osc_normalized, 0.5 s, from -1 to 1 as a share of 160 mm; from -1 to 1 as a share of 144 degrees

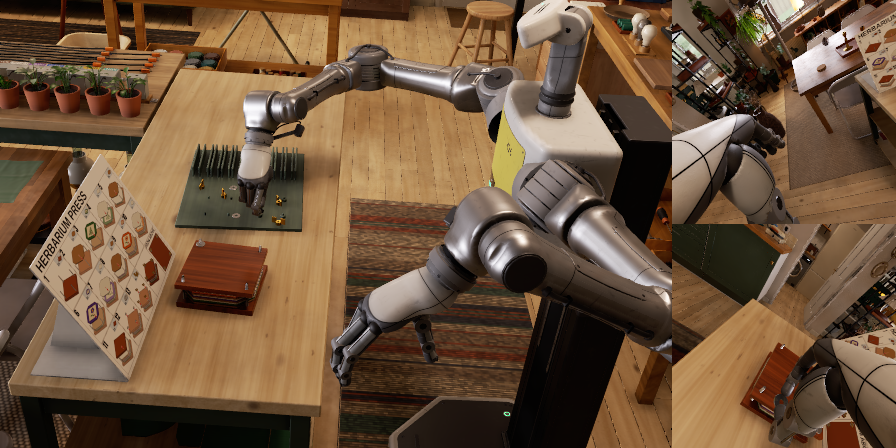R 631 -132 146, 0 0 -100, 15 99 0, 4, tips 17 37 123, 18 67 124, 7 48 70, -11 45 62. L 403 615 408, 0 0 -100, -97 -26 0, 104, tips 9 10 133, 25 -112 135, 6 -113 135, -11 -113 131. Base. Camera 507 1358 1107, -3 -83 -55, -100 0 6

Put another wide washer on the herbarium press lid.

[-0.039, 0.269, -0.102, 0.000, -0.001, 0.059, 1.00, 0.000, 0.000, 0.000, 0.000, 0.000, 0.000, 0.000, 0.000, 0.000, 0.000, 0.000, 0.000, -0.001, -0.001, 0.001, 0.000, 0.000, 0.000, -1.00, 0.000, 0.000, 0.000, 0.000, 0.000, 0.000, 0.000, 0.000, 0.000, 0.000, 0.000, 0.000, 0.000, 0.000, 0.000]
